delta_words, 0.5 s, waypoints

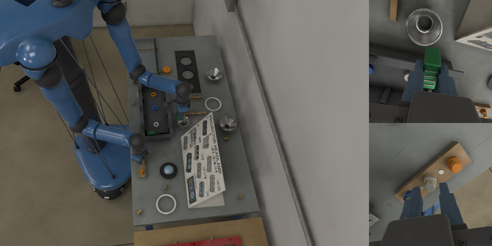R -149 1515 659, 0 100 0, -39 -1 -92, 27. L 53 1437 904, -5 100 -4, 19 -3 -98, 21. Base. Camera 1587, 5 86 51, 100 -6 0

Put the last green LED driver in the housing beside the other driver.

R left 1 L left 80 down 20 near 50 tipaway 0 close 21 B500500500
